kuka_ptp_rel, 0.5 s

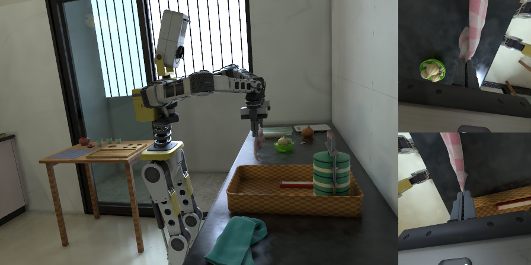R joints 100 30 -104 92 99 -81 -28, 473 -116 178, 0 0 -100, 100 -4 0, 2. L joints 103 27 -109 90 101 -77 -32, 478 102 176, 2 0 -100, -100 4 -2, 2. Torso joints 483. Base. Camera 605 -1472 495, -27 94 -21, 96 26 -9

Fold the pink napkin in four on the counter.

R: PTP_REL {A1 -1.65, A2 -1.78, A3 -0.57, A4 -7.19, A5 0.01, A6 0.61, A7 11.39}
R: GRIP(0.2)
L: PTP_REL {A1 -5.30, A2 -6.89, A3 2.29, A4 -18.00, A5 -4.12, A6 7.78, A7 -25.78}
L: GRIP(0.0)
SET_torso({t1 1.0})
